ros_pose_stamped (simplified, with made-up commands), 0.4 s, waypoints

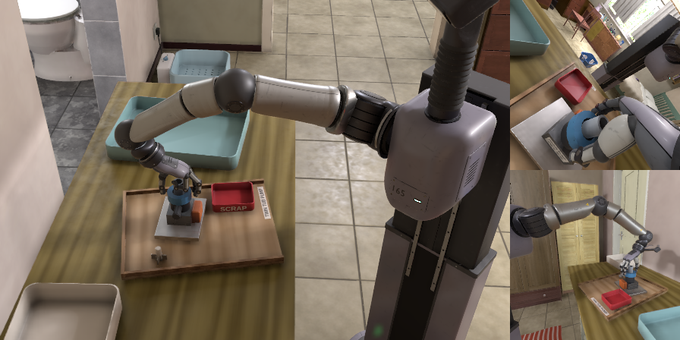R 314 -503 106, -1 0 -100, -69 72 1, 65, tips 13 0 104, 20 76 105, 5 80 105, -9 34 56. Base. Camera 1028 412 1070, -58 -54 -62, -69 73 1
pose: {position: {x: 0.3143, y: -0.5029, z: 0.1058}, orientation: {x: 0.372, y: -0.928, z: -0.002, w: 0.002}}
gripper: {position: 0.0652}
thumb: {thumb_x: 0.0129, thumb_y: 0.0000, thumb_z: 0.1044}
index: {index_x: 0.0197, index_y: 0.0757, index_z: 0.1053}
middle: {middle_x: 0.0052, middle_y: 0.0799, middle_z: 0.1052}
ring: {ring_x: -0.0087, ring_y: 0.0336, ring_z: 0.0558}
base: {forward: 0.0000, left: 0.0000, turn_left: 0.000}

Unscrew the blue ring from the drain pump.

pose: {position: {x: 0.3143, y: -0.5033, z: 0.1008}, orientation: {x: 0.372, y: -0.928, z: -0.002, w: 0.001}}
gripper: {position: 0.0522}
thumb: {thumb_x: 0.0128, thumb_y: 0.0079, thumb_z: 0.1045}
index: {index_x: 0.0208, index_y: 0.0733, index_z: 0.1052}
middle: {middle_x: 0.0051, middle_y: 0.0718, middle_z: 0.1052}
ring: {ring_x: -0.0088, ring_y: 0.0336, ring_z: 0.0557}
base: {forward: 0.0001, left: 0.0000, turn_left: 0.000}
